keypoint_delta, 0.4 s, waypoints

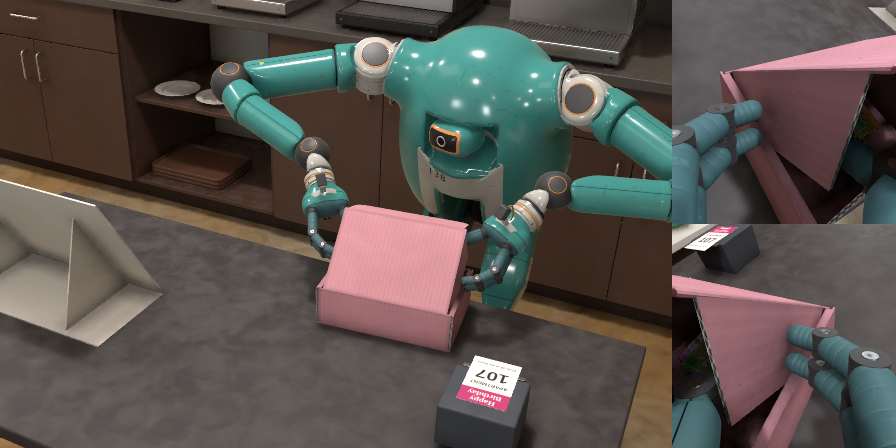R 13 800 1362, 22 45 -87, -97 14 -17, 2, tips 0 -11 146, 12 10 147, -12 8 147. L 237 803 1287, -75 51 -42, -58 -19 79, 32, tips 0 25 145, 12 -24 146, -12 -24 146. Base. Camera 910, 1 48 88, 100 -1 0

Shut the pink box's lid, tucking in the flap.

R498504499498503501507502502t500515494i500486495m500490496 L529471514515534526529552532t500502500i500497500m500498500 B500500500
